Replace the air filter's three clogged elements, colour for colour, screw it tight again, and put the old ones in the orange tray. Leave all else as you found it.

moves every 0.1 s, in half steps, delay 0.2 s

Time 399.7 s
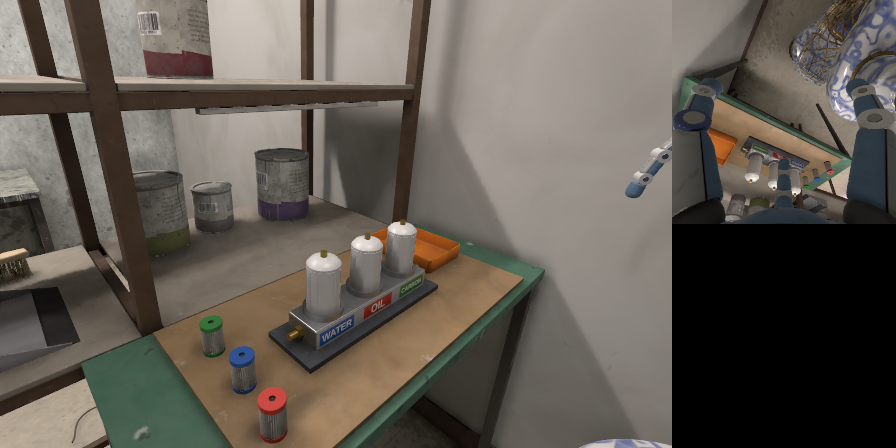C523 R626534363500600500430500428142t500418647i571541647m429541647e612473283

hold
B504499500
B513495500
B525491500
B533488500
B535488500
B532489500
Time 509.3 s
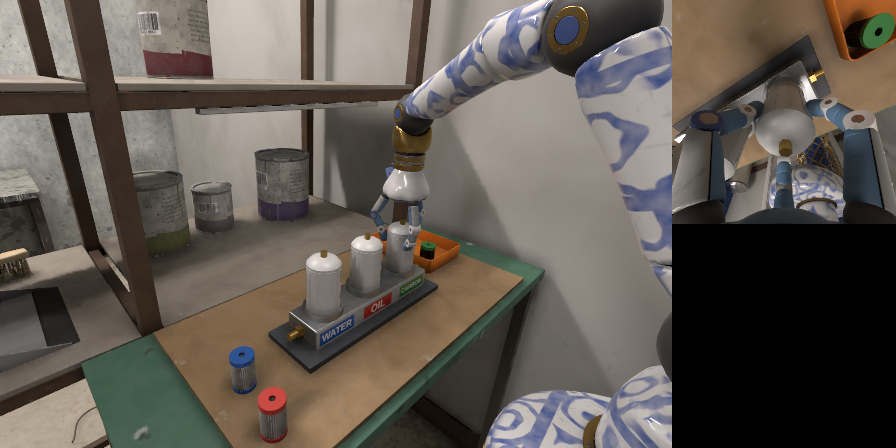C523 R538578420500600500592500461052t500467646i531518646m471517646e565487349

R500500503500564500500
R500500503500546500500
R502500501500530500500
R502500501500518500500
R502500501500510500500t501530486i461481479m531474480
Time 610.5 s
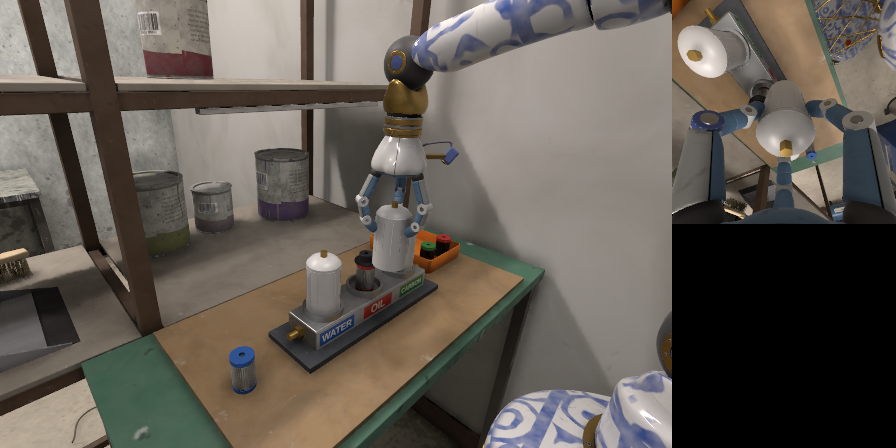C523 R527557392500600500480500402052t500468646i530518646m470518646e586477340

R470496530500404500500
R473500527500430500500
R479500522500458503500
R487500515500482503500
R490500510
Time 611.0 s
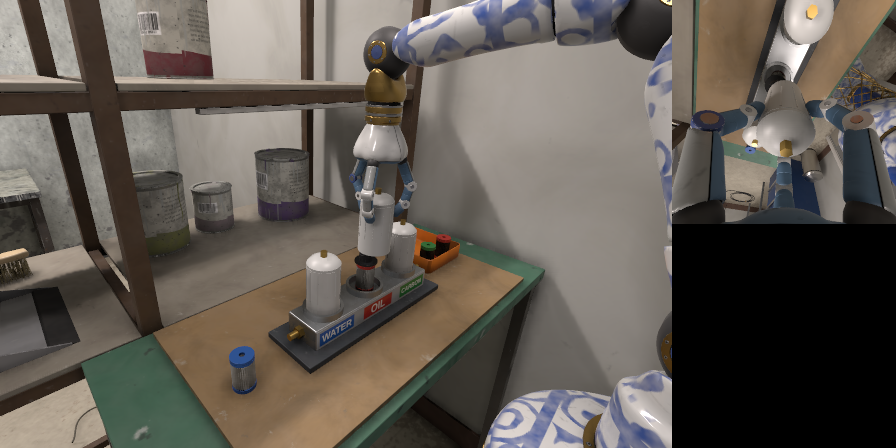C523 R520555400501600499564499424052t500468646i530518646m470518646e585483352

R494500505
hold
hold
hold
R500508500
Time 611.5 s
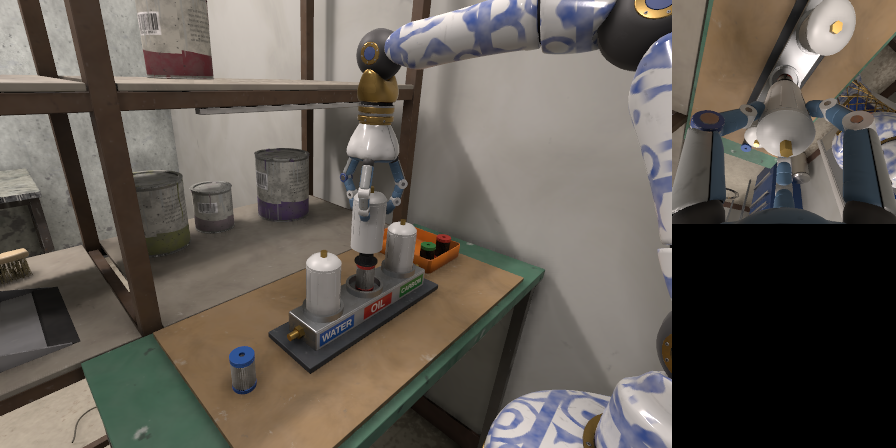C523 R518555402500600499570500429052t500468646i530518646m470518646e584485355

R500520503
R500536503
R500550500
R500556500
R500552500
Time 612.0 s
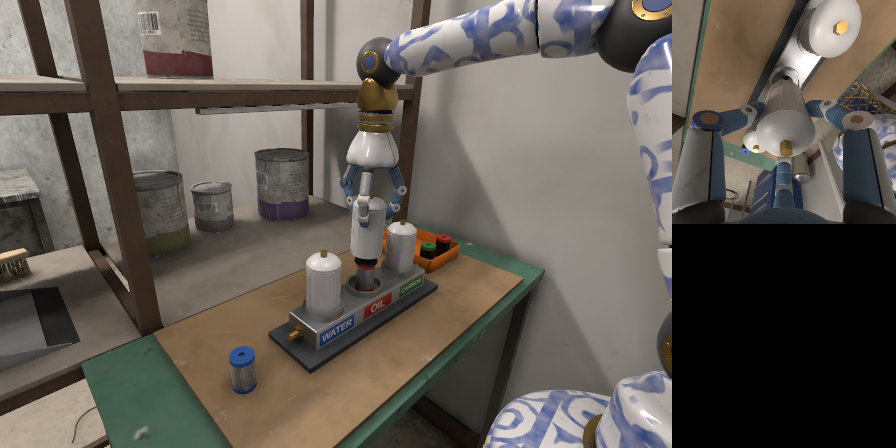C523 R518559402500600499570500429052t500468646i530518646m470518646e584485356

R501540498t500528487i462479478m538479478
R501528498
hold
R500502500
hold
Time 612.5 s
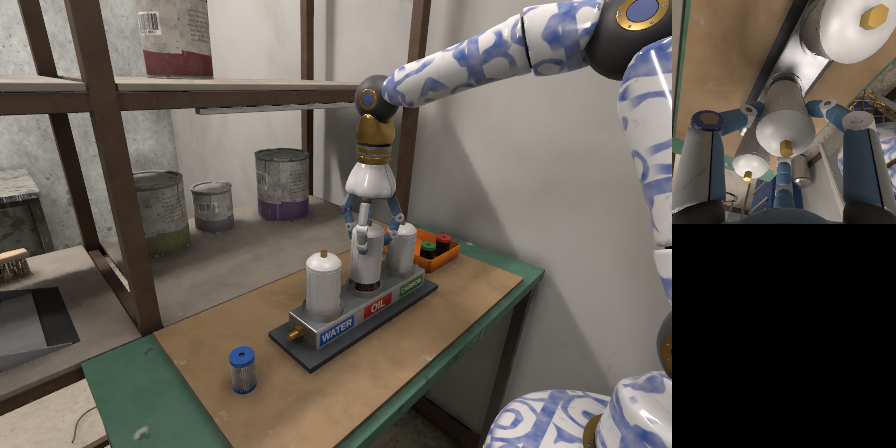C523 R518571402500600499570500429052t500468646i530518646m470518646e583487359

hold
R500502500
R503506500
R503512500
R500514500
R500516500
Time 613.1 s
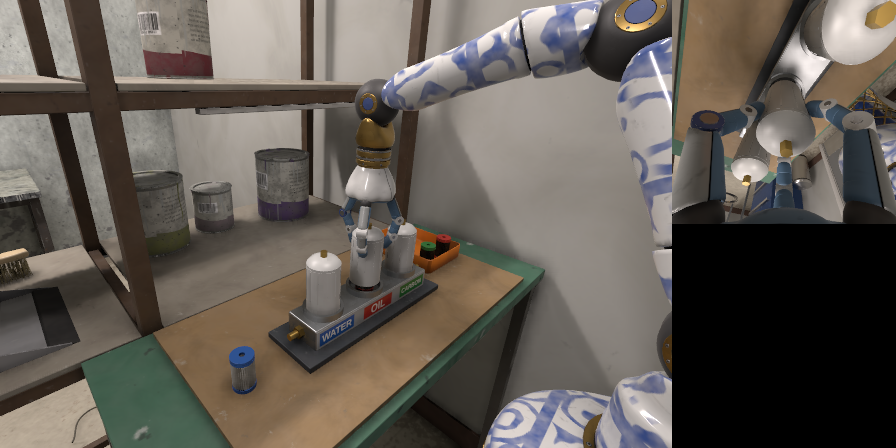C523 R518573402500600500570500429052t500468646i530518646m470518646e583488359

R500514500
R500508500
R498504499501502498500
R498502499501516498500
R500500500500534500500m539480477
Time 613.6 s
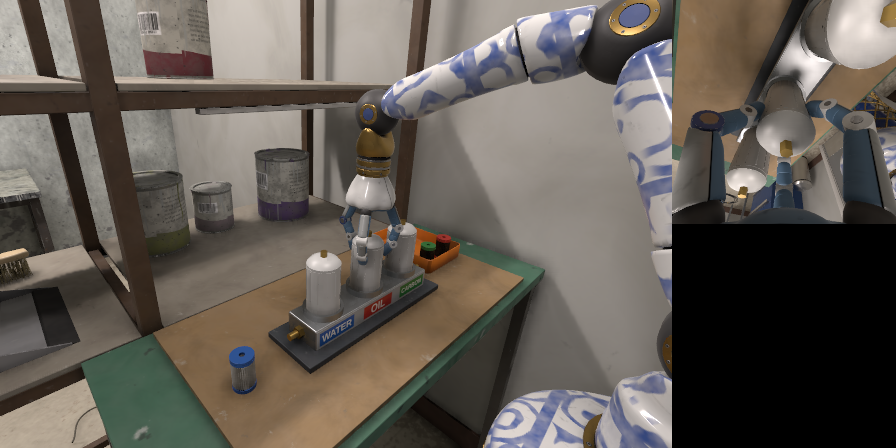C523 R518577402500600500570500429052t500468646i530518646m470518646e583488361

R502500501500558500500
R500500500500580500500
R502500501500598500500
R500502500500608500500
R500502500500612500500
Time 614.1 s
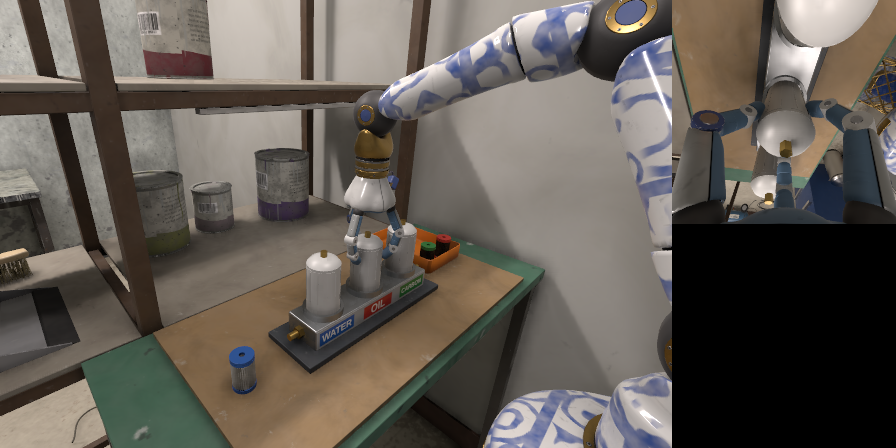C523 R518577402500600500536500407052t500468646i530518646m470518646e580487358

R502500501500612500500
R503500500500614500500
R501502498500614500500
R501502498500612500500
R501502498500612500500e492498491
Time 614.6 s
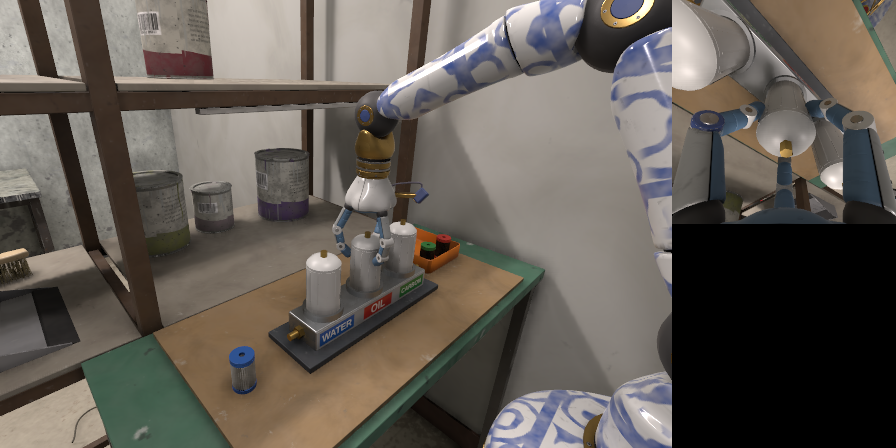C523 R518577402500600500438500422052t500468646i530518646m470518646e576485353

R501502498498612499500
R501502498498612499500t500528488i462480478
R498502499500614500500
R498502499500612500500
R498502499500612500500
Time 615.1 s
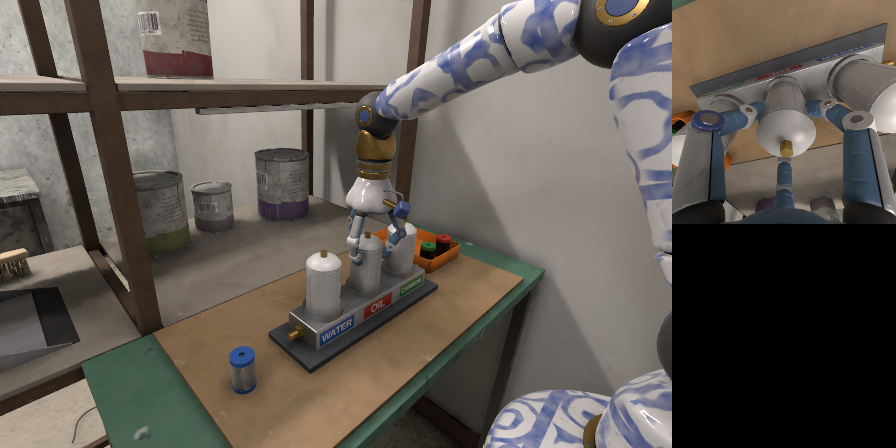C523 R519577402500600500401500515052t500468645i530518646m470518646e573484350

R498502499498612499500
R498502499498612499500
R498502499500614500500
R498502499500614500500
R497502500498612499500
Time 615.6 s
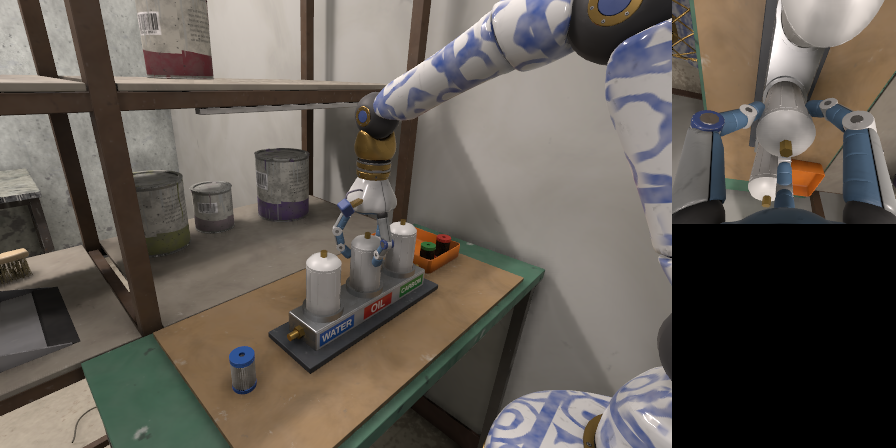C523 R518577401500600500464500593052t500468646i530518646m470518646e569484346

R497502500498612499500i461481478m538479478
R497502500500612500500
R499502502500614500500
R499502502498614499500
R499500502498612499500
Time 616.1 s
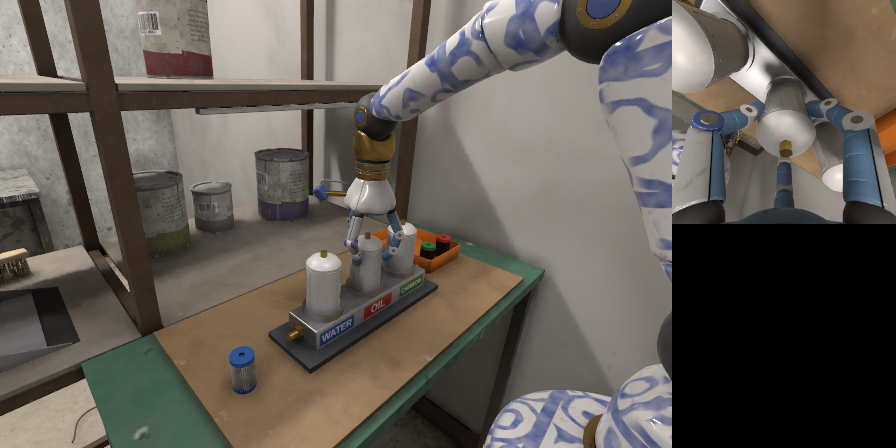C523 R518578401500600500563500577052t500468646i530518646m470518646e565484343

R499500502500612500500
R499500502500612500500
R500500503500610500500
R500500503500600500500
R500500503500584500500e492502497
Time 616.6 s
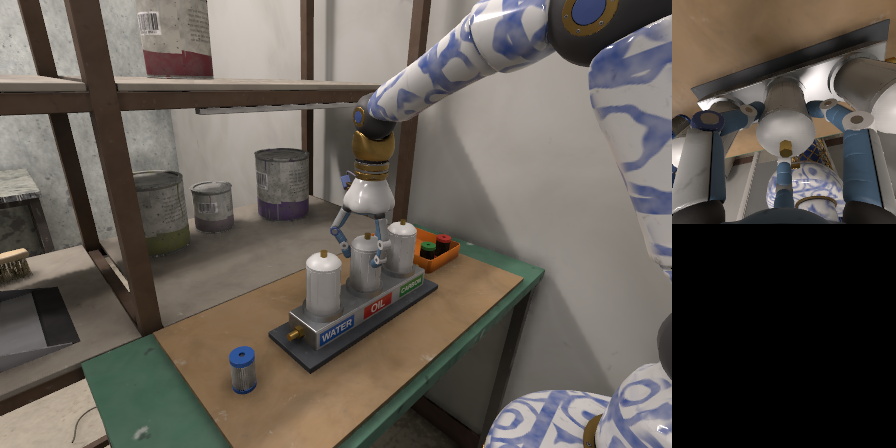C523 R518578402500600500599500483052t500468646i530519646m470518646e560485340

R500500503500564500500
R502500501500546500500
R502500501500530500500e483504490
R502500501500520500500i459484478m535476478e476508485
hold
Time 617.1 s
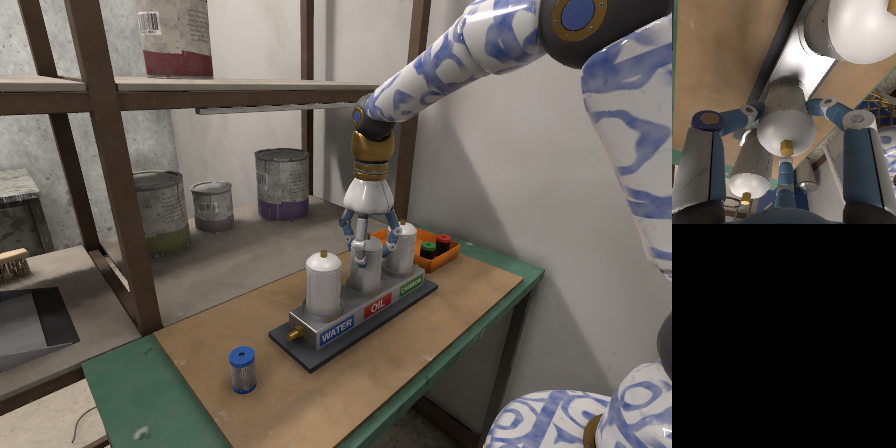C523 R517578402500600500567500426052t500469646i532517646m472520646e558485338

Rt500527488i457486477m533474478
hold
hold
R500498500500500500500i456487477m533473478
hold
Ri456488477m532472478
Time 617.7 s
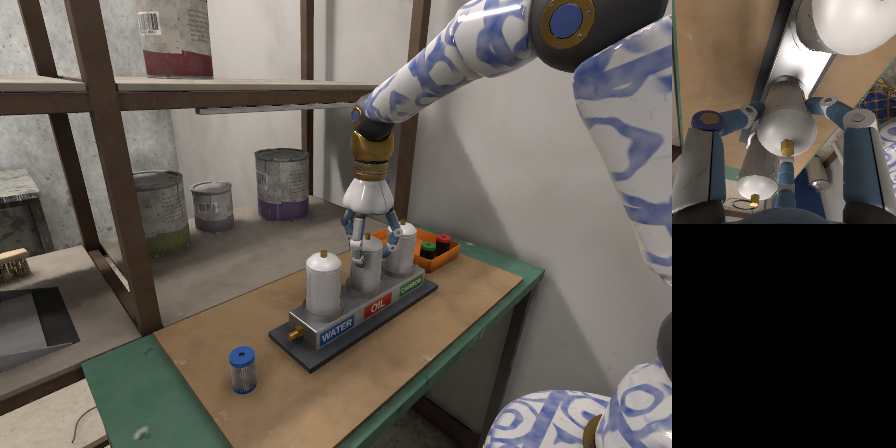C523 R517578402500600500559500419052t500469646i533516646m473521646e555486336

hold
R502500501t500517494i472488489m522483490
R502500501499502502500t500503499i495498499m504497499
R503500502t500499500i501500500m500501500
Rt500499500i501501500m499501500
R502498501500502500500t500498500i501501500m499500500
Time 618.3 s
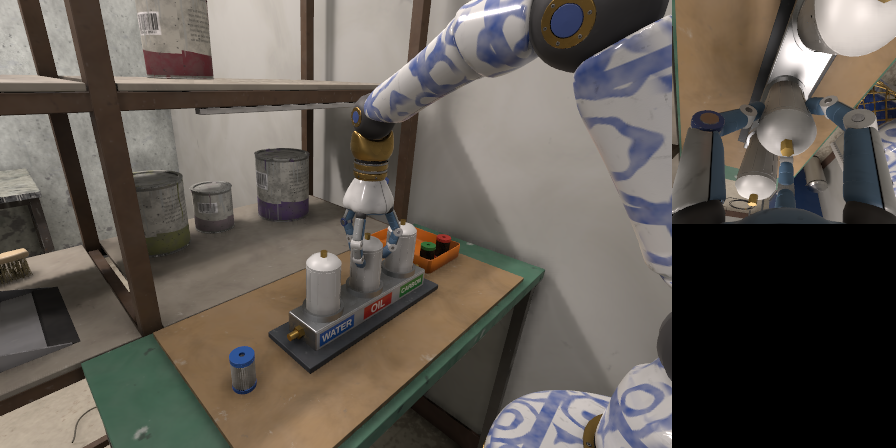C523 R517578402500600500561500421053t500468646i533516646m472521646e555486336

R500496500t500498500i502501500m499500500
R500490500t500491500i505504500m494502500
R500478500t500486501i510508501m487504500
R500462500500498500500t500487500i508507500m487503500
R500444500500494500500t500492500m492502500
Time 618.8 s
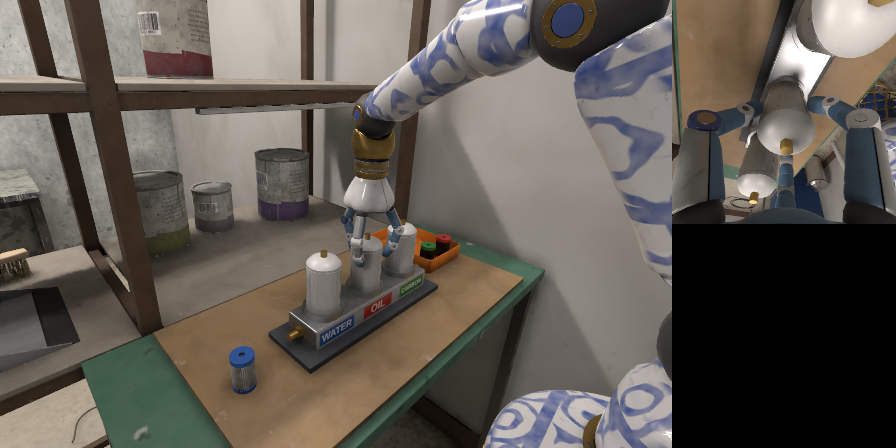C523 R518577402500600500560500420061t500463646i536518646m468523646e556486336

R495436496500490500500m497500500
R485444487500486500500
R470460470500482500500
R451478449500482500500
R437492434498484499500
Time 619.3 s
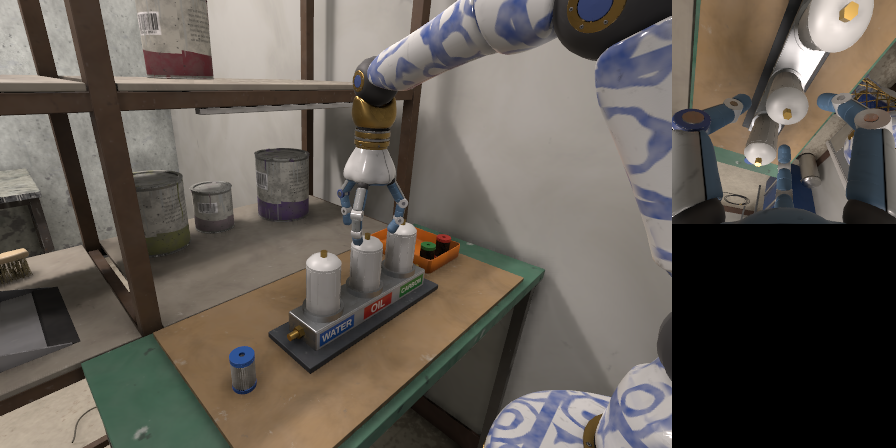C523 R517565402500600500564500423084t500451646i544525646m457525646e559483334

R434500434498486499500e479504472
R443506443500490500500e472508470
R461508459500494500500e476508472
R478508476e481506481
R490504490e492502491
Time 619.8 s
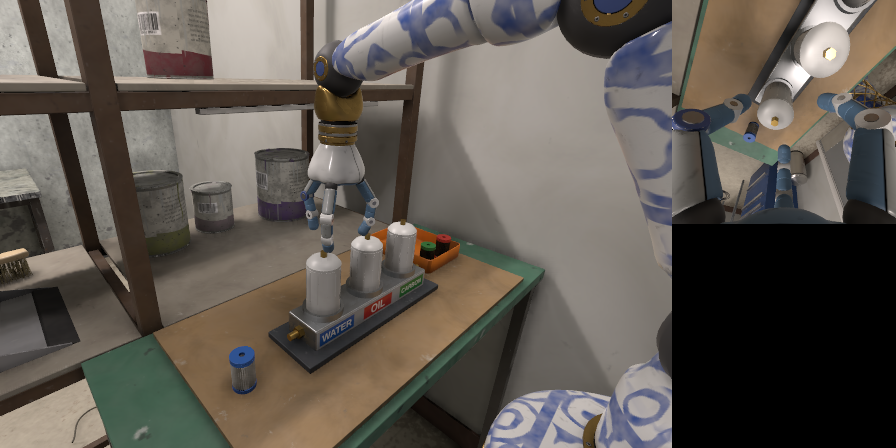C523 R501561386500600500575500434084t500451646i544525646m457525646e555484327

hold
hold
hold
hold
R500510500t500505500i496498500m504497500
R500522500i495498500
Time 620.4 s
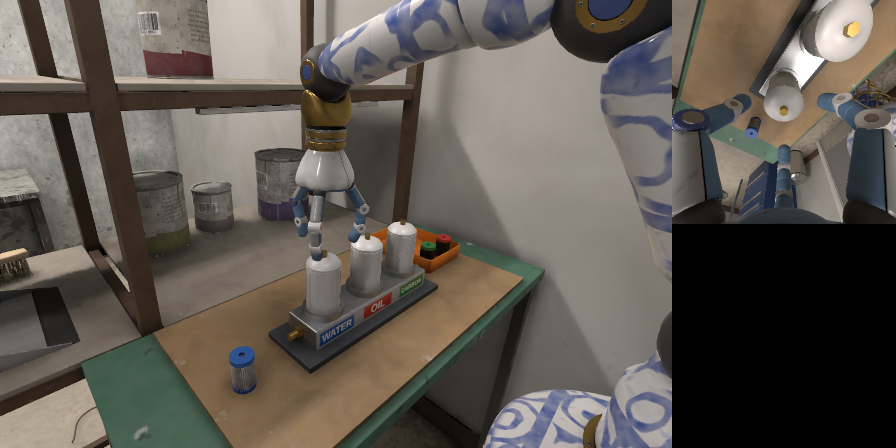C523 R498562383500600500576500435084t500451646i544525646m457525646e553484325

R500538503t500505500m504497500
R500548503t500505500i496498500m504498500
R500550500t500504500i496497500m504498500
R500546500t500505500i496497500m504498500
R500534500t500504500i496498500m504498500
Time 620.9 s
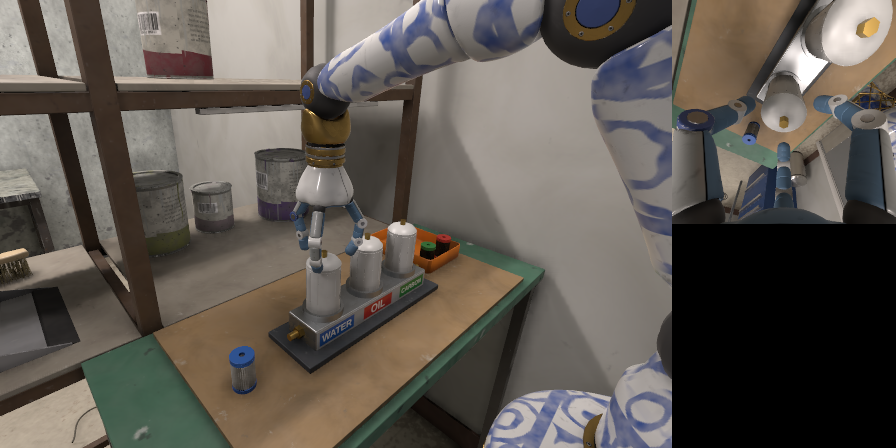C523 R498570383500600500576500435074t500456646i539523646m461522646e551486325

R500520500t500504500i496498500m504498500
R501508498t500504500i496498500m504498500
Rt500504500i496498500m504497500
R500500500t500504500i496498500m504497500
Rt500499500i496498500m504497500
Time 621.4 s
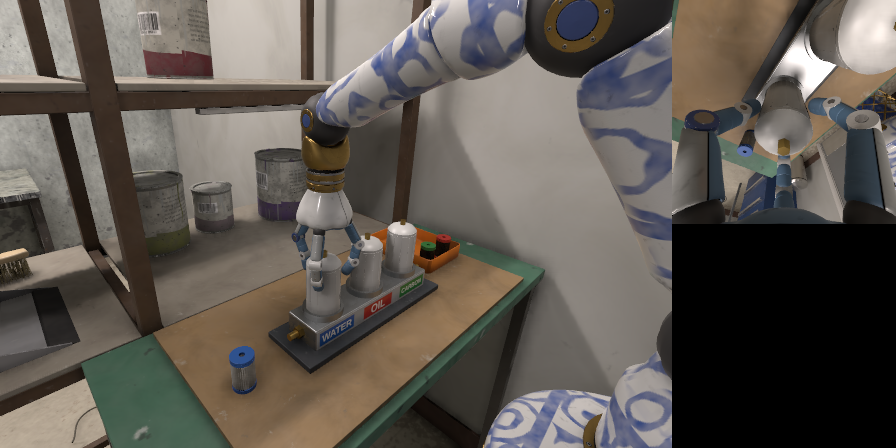C523 R498578383500600500576500435061t500462646i534520646m466520647e549487326

Rt500501500i500500501m501500500
Rt500512497i486492496m515492495
Rt500525491i472484487m529484486
Rt500533485i462478477m538478477
R500498500499498502500t500531486i464478478m537478478
R500498500499486502500
R500498500500472500500
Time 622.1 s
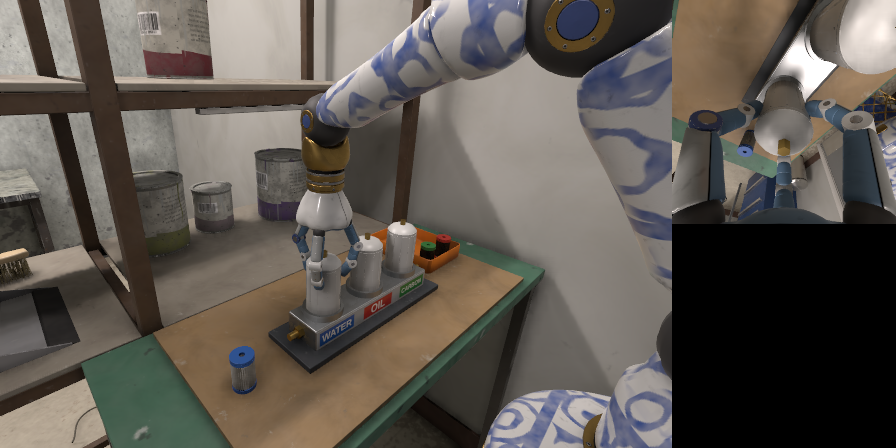C523 R498578383500600500576500435053t500466646i529518646m470517646e549487326

R500498500500450500500m537480479
R498498499500426500500i468475480m539482479
R500498497500406500500
R500498497500394500500
R501498498500388500500
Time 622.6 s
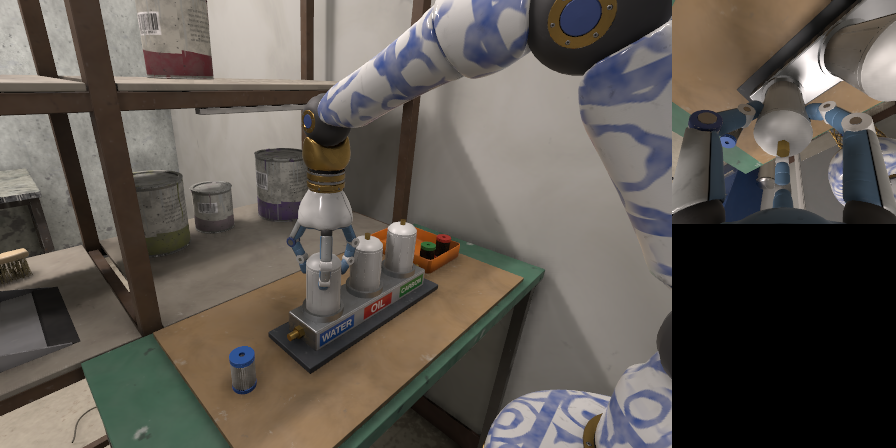C523 R498578383500600500594500465052t500466646i527520646m469515646e550487328

R501498498500386500500
R501498498499388502500i465477479m536479479
R501498498499390502500
R500498500500388500500
R500498500500386500500
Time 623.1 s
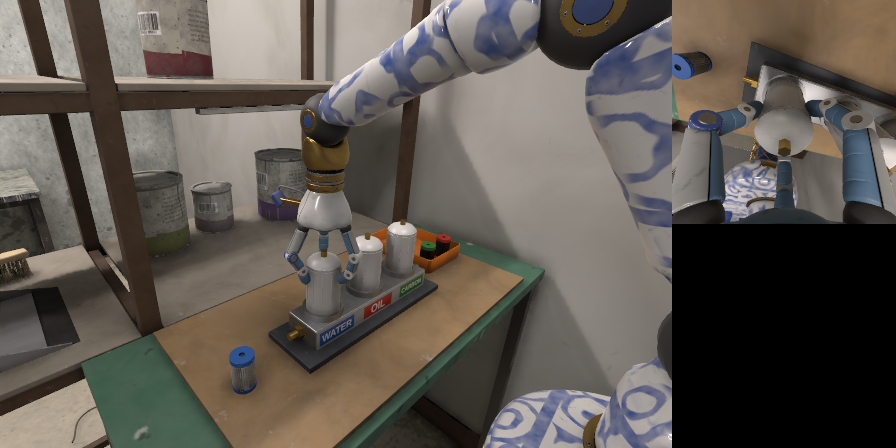C523 R498578383500600500579500562052t500466646i530517646m471518646e554485332

R501498498499388502500
R503498500499388502500
R503498500500388500500
R500498500500388500500
R500498500500390500500
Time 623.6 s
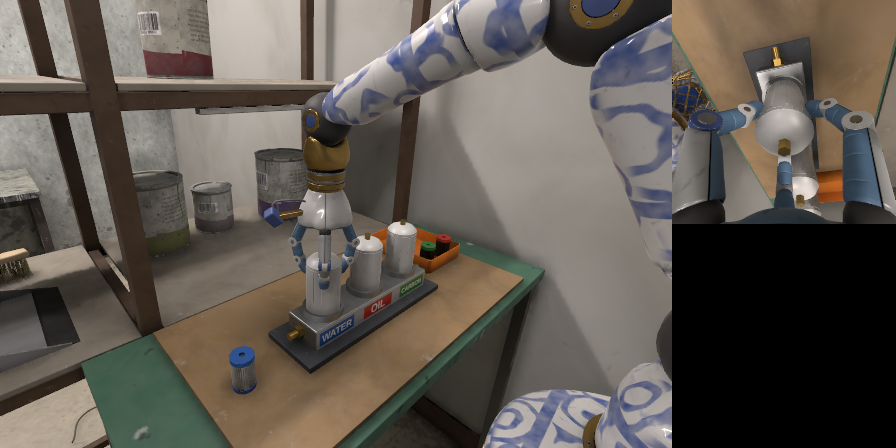C523 R498577383500600500486500599052t500466646i530518646m471518646e557485336

R502498501500390500500
R502498501500388500500
R502498501500388500500
R500498500500390500500
R500498500500390500500
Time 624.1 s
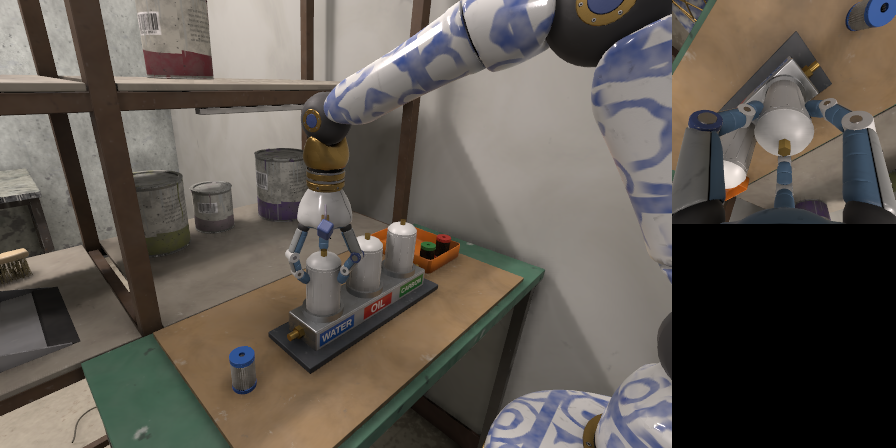C523 R498577383500600501407500537052t500466646i530518646m471518646e560485340

R500496500500390500500
R500496500500388500500
R500496500500388500500t500530487i465476478m535478479
R502496501500388500500
R500496500499388502500
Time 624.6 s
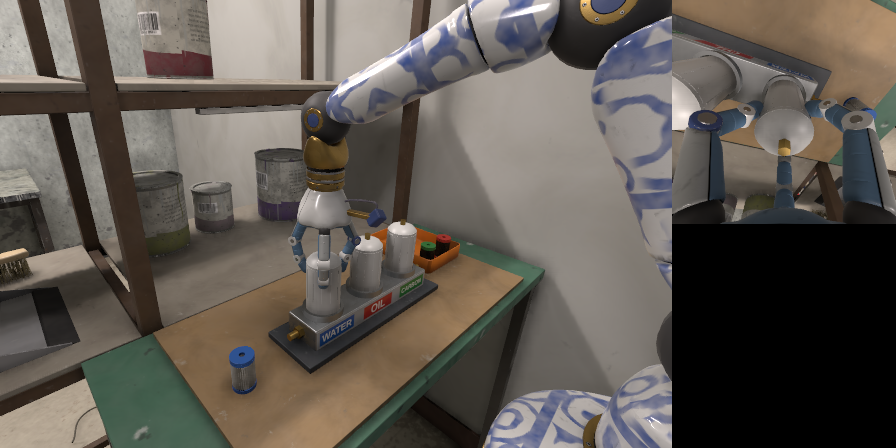C523 R498577383500600500421500439052t500466646i530518646m471517646e563485344

R500494500499388502500
R500494500502390501500
R501494498502388501500
R501492498499390502500
R500492500499392502500
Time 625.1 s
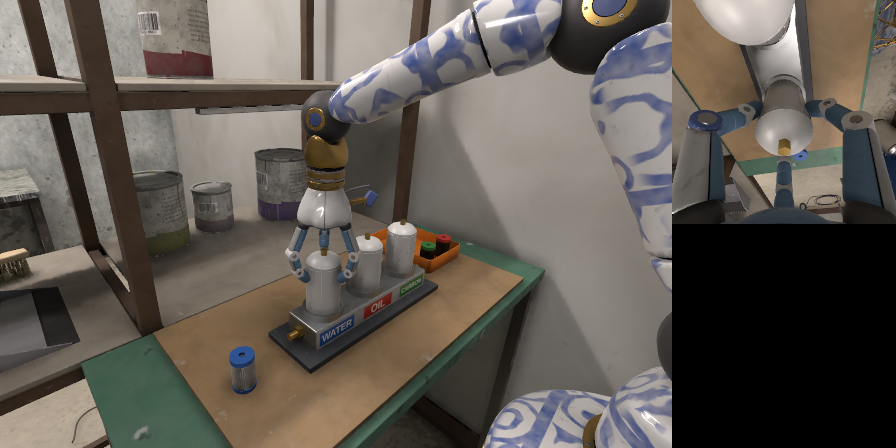C523 R498577383500600500513500401052t500466646i530517646m471517646e566486349

R500492500502410501500
R501492498502432501500
R501494498500448500500e515510526
R500500500498470499500
hold
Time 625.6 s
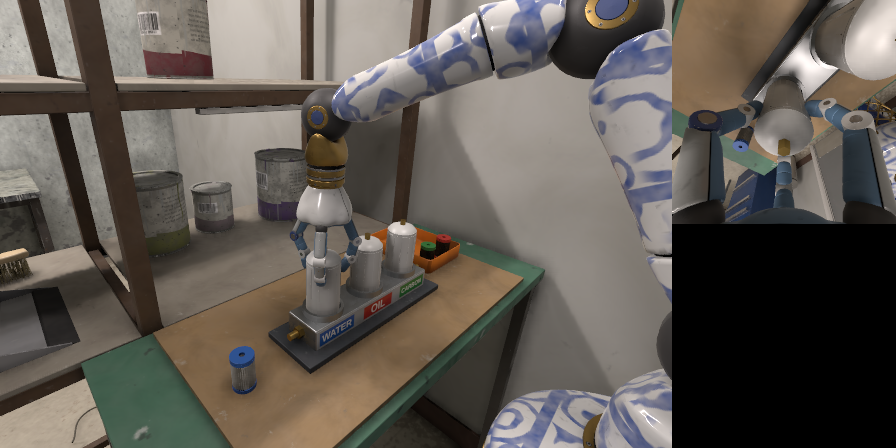C523 R498576383500600501584500446052t500466646i530517646m471517646e569487353

R501500498499500502500
hold
hold
R500482500e506500502
R500464500e510498500
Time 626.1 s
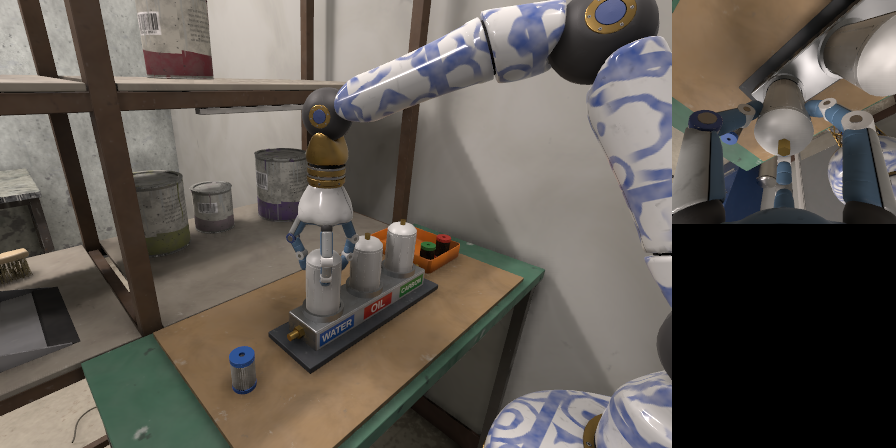C523 R498576383500600500591500458052t500466646i530517646m471517646e571489356

R500444500e512496497
R500430500e511494495
R500428500500508500500e507492490
R501438498500524500500
R504450495500552497500
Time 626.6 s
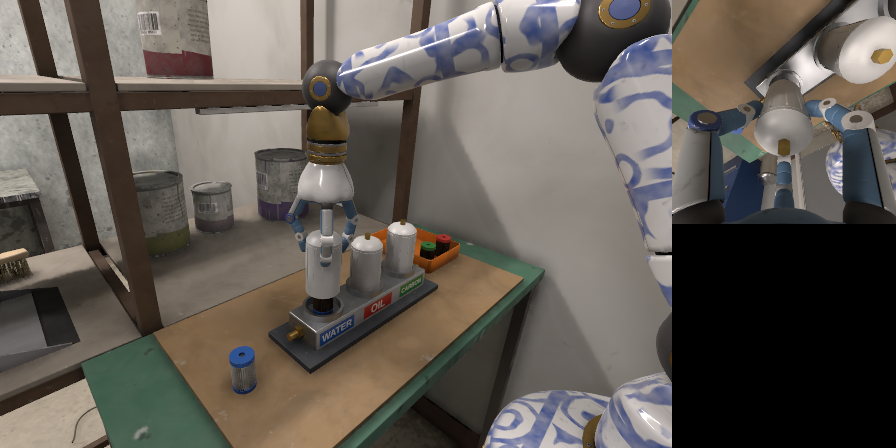C523 R498565383499600500591500458052t500466646i530517646m471517646e573488356

R509462492500580497500
R515476483498600499500
R525490473498610499500
R532504466500614500500
R534518463500616500500
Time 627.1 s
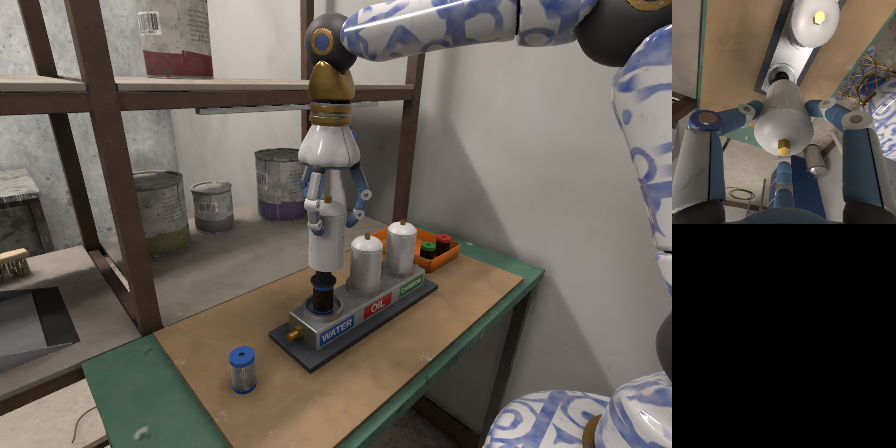C523 R500553381500600500554500416052t500466646i530517646m471517646e574483348

R535530466498616499500
R530540470497614498500m534477479
R528550471500614497500
R528558471500614497500
R528560471498614499500
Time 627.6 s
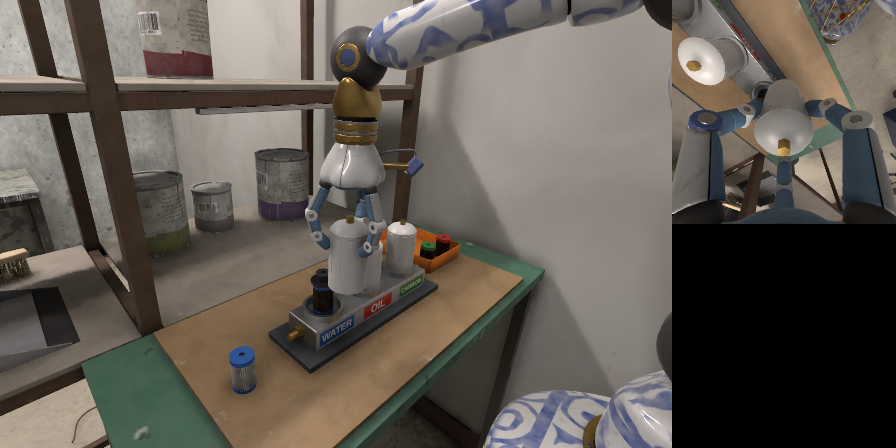C523 R508559372499600500451500413052t500466646i530517646m471517646e578477335

R528562471498614499500
R526564472500614500500
R522564477500610500500
R516562485500596500500
R509558492498574499500
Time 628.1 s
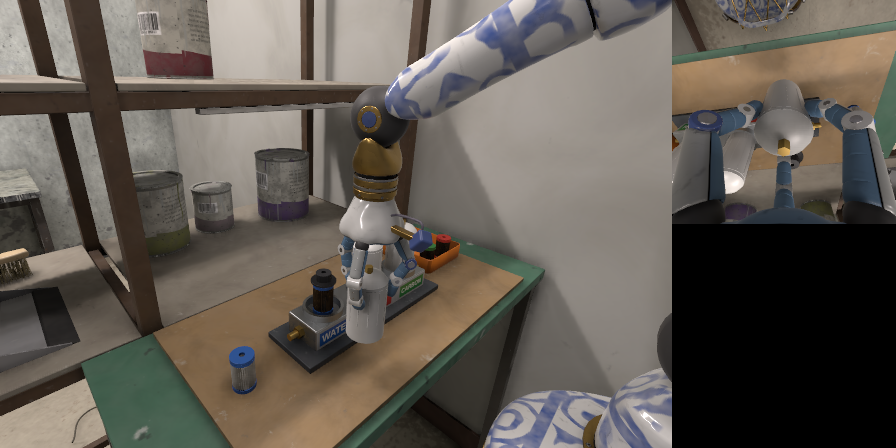C523 R516576364500600500400500500052t500466646i530517646m471517646e579476330

R502546497500542500500
R500534500500518500500
R500522500
R500514500
hold
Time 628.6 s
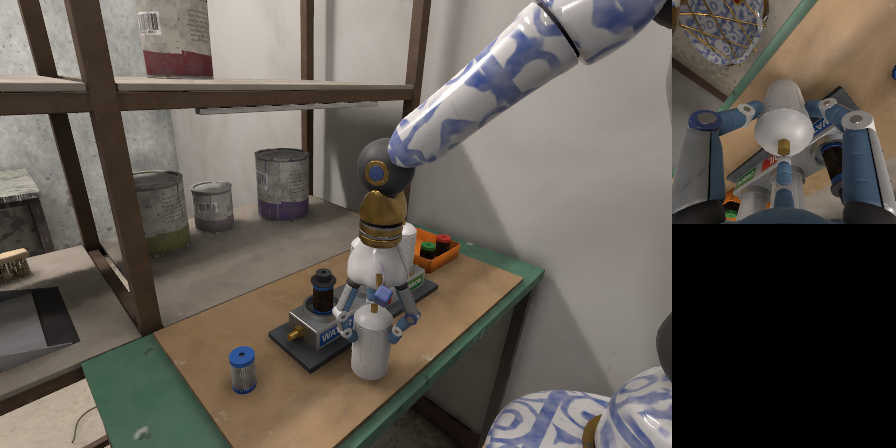C523 R518590362500600500416500554052t500466646i530517646m471517646e575478333

hold
hold
R502502501500496500500t500516495i481486492m519488493
R502502501500494500500t500501500i499500500m501500500
Rt500499500i501500500m499500500
R500500500500498500500t500499500i501501500m499501500
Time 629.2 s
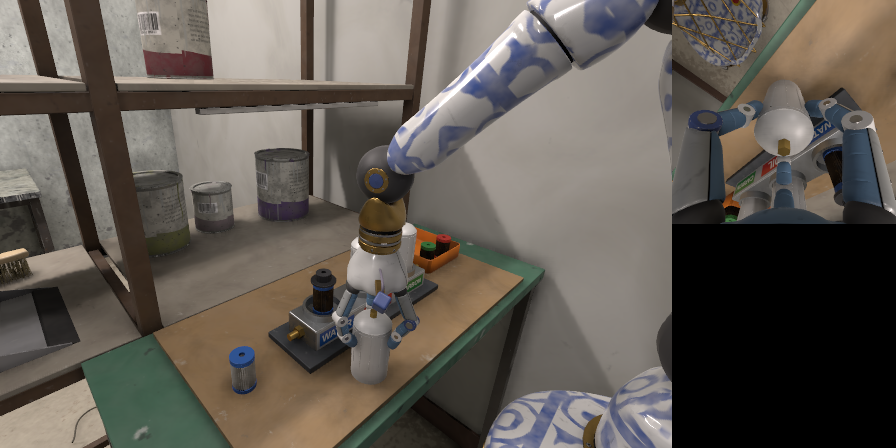C523 R518592362500600500416500554053t500466646i530517646m471517646e574478334

R500498500t500499500i501500500m499501500
R500494500t500498500i501501500m498501500
R500484500500502500500t500497500i503501500m497502500
R500472500500508500500t500497500
R500462500500530500500t500499500i502501500
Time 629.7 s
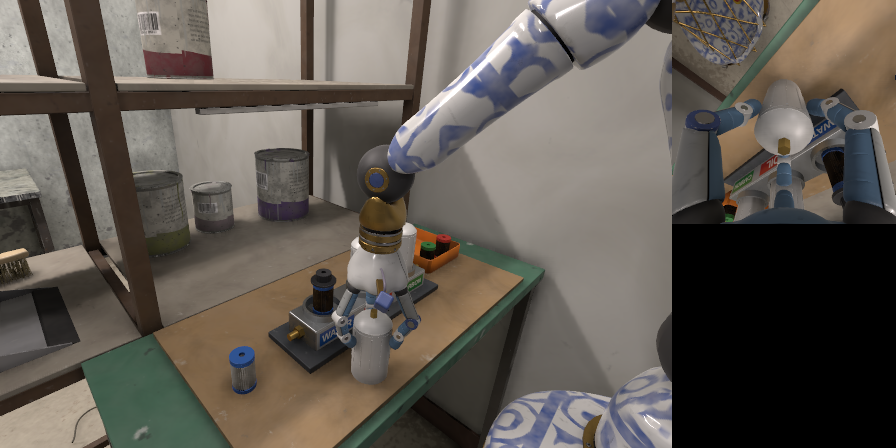C523 R518592362500600500415500552059t500462646i532519646m468518646e574478334

R500454500500554500500t500499500m498501500
R499448502498582499500i501501500
R498448503498602499500
R490456510498610499500
R483464520500612500500
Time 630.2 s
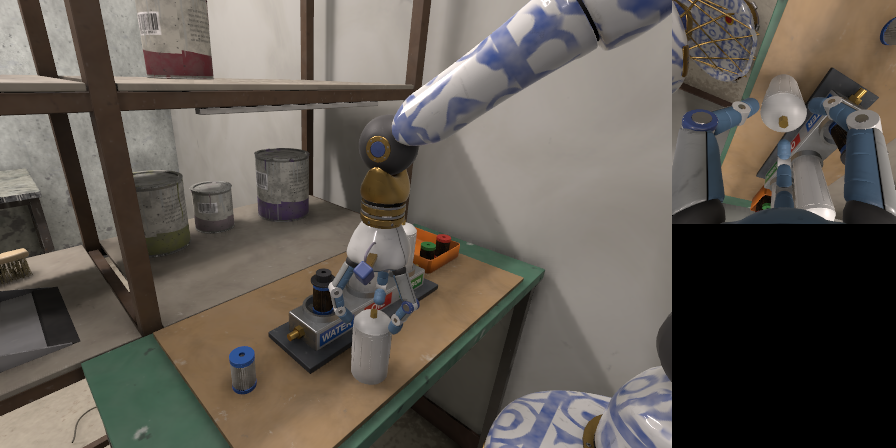C523 R518581362500600500441500581064t500460646i535520646m465520646e578476328

R473472530501614498500
R464478538498614499500
R456484547500612500500e467516538
R452488549500612500500
R455494548500612500500
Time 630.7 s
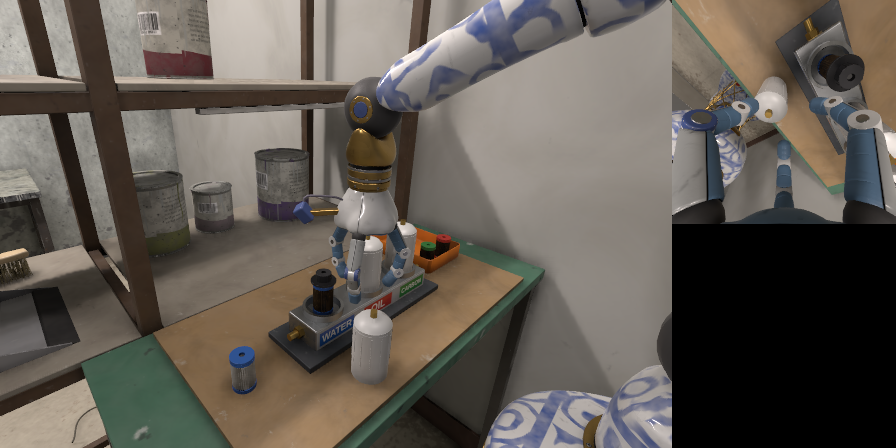C523 R513572367500600500531500595065t500460646i535520646m465520646e575477329

R458498544500608500500
R466506537502592501500
R472512529503574500500
R483518517502544501500
R491522508500518500500
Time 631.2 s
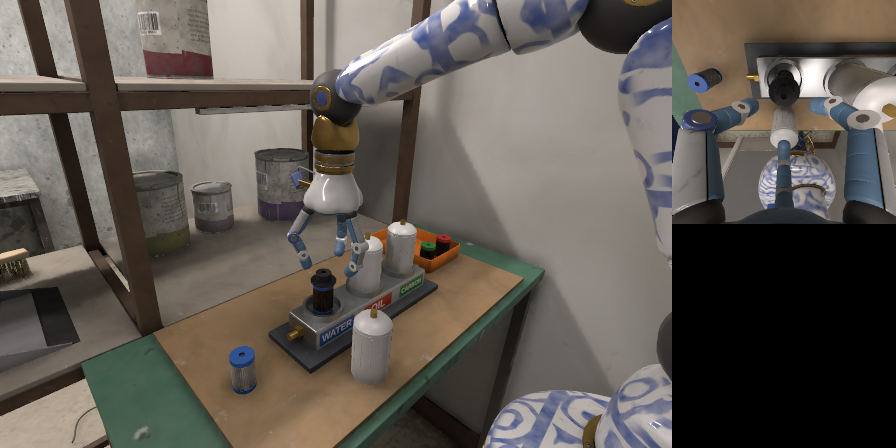C523 R501570380500600499599500516065t500460646i535520646m465520646e565482338

hold
R499504502
R500500500502500501500
hold
hold
